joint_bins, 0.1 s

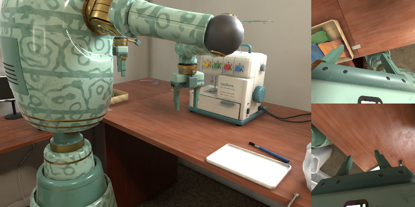R joints 70 74 -83 134 100 -98 24, 332 -302 124, 1 -1 -100, 92 -38 1, 66. L joints 96 34 -97 130 117 -103 -79, 339 106 191, -1 0 -100, -46 -89 0, 110. Torso joints 317. Base. Camera -355 -870 416, 65 69 -31, 73 -68 0

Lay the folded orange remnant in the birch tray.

done
